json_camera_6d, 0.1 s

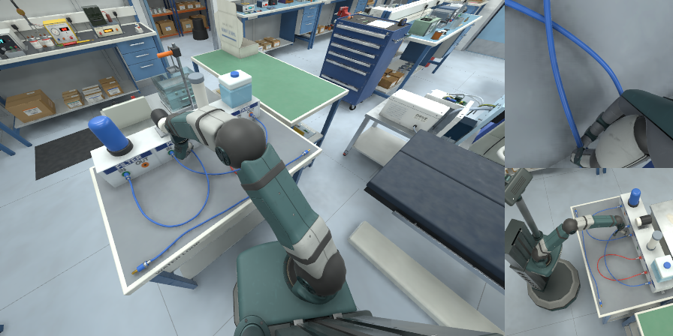R -296 -88 808, 4 -20 98, -52 83 19, 0, tips 18 37 124, 17 57 125, 6 44 66. Base. Camera 632, 0 -61 -79
{"arm": {"position": [-0.296, -0.088, 0.808], "rotation": [0.851, 0.520, 0.073, -0.524, 0.830, 0.190], "gripper": 0.000, "thumb": [0.018, 0.037, 0.124], "index": [0.017, 0.057, 0.125], "middle": [0.006, 0.044, 0.066]}, "base": [0.000, 0.000, 0.000]}

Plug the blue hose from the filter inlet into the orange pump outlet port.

{"arm": {"position": [-0.303, -0.097, 0.812], "rotation": [0.850, 0.521, 0.079, -0.526, 0.829, 0.191], "gripper": 0.000, "thumb": [0.018, 0.058, 0.116], "index": [0.020, 0.034, 0.116], "middle": [0.006, 0.044, 0.063]}, "base": [0.000, 0.000, 0.000]}
